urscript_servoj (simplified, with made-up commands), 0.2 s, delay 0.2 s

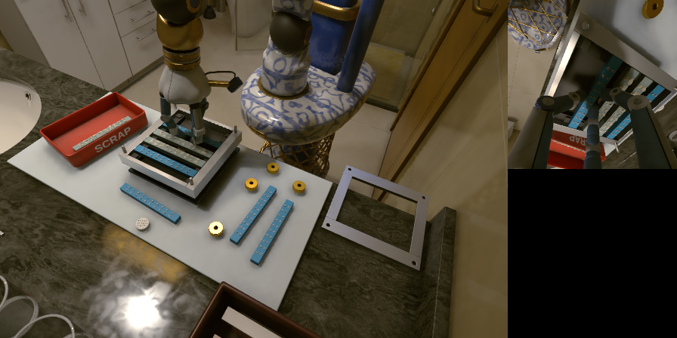R joints -10 10 -4 112 1 53 -7, 467 46 74, 9 2 -100, 97 21 9, 21, tips 0 -19 147, 19 10 146, -13 9 150. Torso joints 400. Camera 722 414 481, -51 -39 -77, -65 76 4
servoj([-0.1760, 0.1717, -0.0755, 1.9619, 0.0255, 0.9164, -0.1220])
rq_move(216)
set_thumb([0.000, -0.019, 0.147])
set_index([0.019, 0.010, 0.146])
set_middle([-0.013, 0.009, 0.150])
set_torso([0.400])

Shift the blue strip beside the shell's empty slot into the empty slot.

servoj([-0.1766, 0.1775, -0.0740, 1.9650, 0.0285, 0.9157, -0.1223])
rq_move(249)
set_thumb([0.000, -0.014, 0.145])
set_index([0.013, 0.008, 0.144])
set_middle([-0.002, 0.001, 0.144])
